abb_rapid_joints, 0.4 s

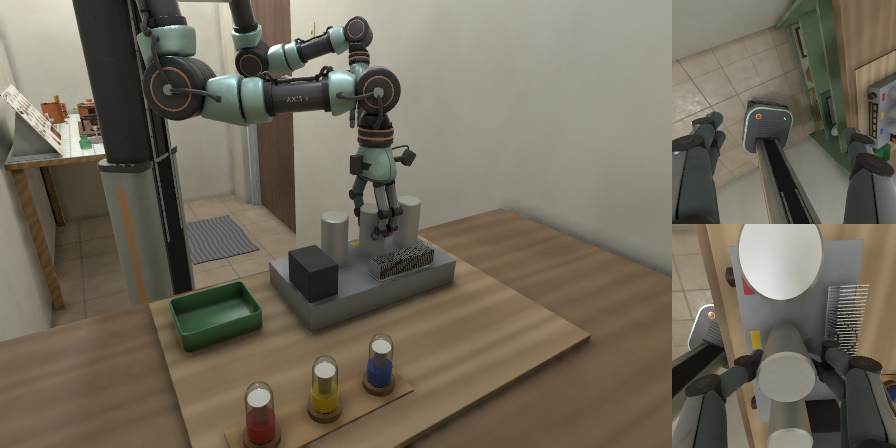R joints 5 4 92 3 -96 56, 447 -264 116, 1 -1 -100, 57 -82 2, 39, tips 0 -28 145, 12 28 146, -12 28 146. L joints -1 20 111 40 -102 113, 416 238 214, 6 -33 -94, 17 -93 34, 126, tips 0 75 145, 12 -74 147, -12 -74 147. Torso joints 922. Base. Camera 421 -950 427, -5 91 -41, 100 6 2
T_ROB_R: MoveAbsJ [4.6,4.0,92.0,3.3,-95.9,55.6], vmax, fine, tool0;
T_ROB_R: g_MoveTo 39.0;
T_ROB_R: Set_thumb [0.0,-28.0,145.2];
T_ROB_R: Set_index [11.5,28.5,146.3];
T_ROB_R: Set_middle [-11.5,27.7,146.4];
T_ROB_L: MoveAbsJ [-1.0,19.5,111.3,39.9,-102.2,112.7], vmax, fine, tool0;
T_ROB_L: g_MoveTo 126.1;
T_ROB_L: Set_thumb [0.0,75.1,145.4];
T_ROB_L: Set_index [11.5,-74.1,146.5];
T_ROB_L: Set_middle [-11.5,-74.1,146.5];
Set_torso [922.2];
Set_base [0.0,0.0,0.0];

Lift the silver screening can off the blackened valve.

T_ROB_R: MoveAbsJ [4.7,4.1,94.7,3.4,-98.6,55.8], vmax, fine, tool0;
T_ROB_R: g_MoveTo 22.6;
T_ROB_R: Set_thumb [0.0,4.7,130.8];
T_ROB_R: Set_index [11.5,2.2,137.2];
T_ROB_R: Set_middle [-11.5,0.3,137.2];
T_ROB_L: MoveAbsJ [-1.2,19.6,111.5,40.0,-102.1,112.8], vmax, fine, tool0;
Set_base [-0.1,0.1,0.0];
